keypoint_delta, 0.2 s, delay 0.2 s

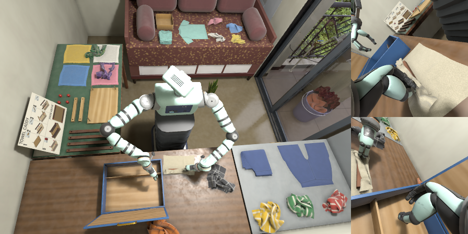R -25 1423 260, 0 100 0, 59 0 -81, 31, tips 12 18 105, 17 61 106, 4 61 106. L 247 1541 328, 0 100 0, 100 0 7, 0, tips 12 -36 102, 18 -44 105, 3 -45 103. Base. Camera 1580, 8 89 45, 100 -9 0

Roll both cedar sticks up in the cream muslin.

R500500500497501503503501496t500500500i500500500m499500500 L517499501500499501500499501t502491496i499508497m500502499 B500500500
